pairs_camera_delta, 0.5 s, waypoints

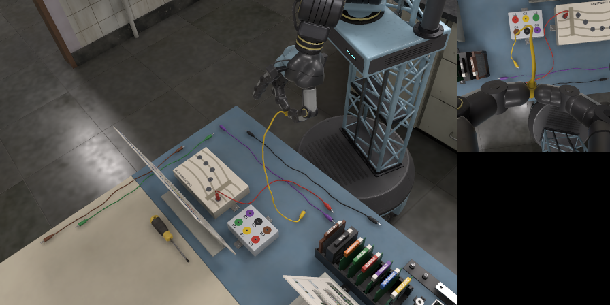R 146 -100 1017, -15 72 67, -50 -64 58, 4, tips 0 -17 159, 30 94 176, 0 11 161, -30 96 176. Base. Camera 1157, -13 -63 -77

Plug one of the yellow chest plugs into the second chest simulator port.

position x=-114 y=+5 z=+159 rotation rx=-13.9 ry=-15.9 rz=-3.4 grip=-4 thumb thumb_x=+0 thumb_y=+13 thumb_z=-8 index index_x=+0 index_y=+0 index_z=+0 middle middle_x=+0 middle_y=-21 middle_z=-14 ring ring_x=+0 ring_y=+0 ring_z=+0 | base forward=+0 left=+0 turn_left=+0.0
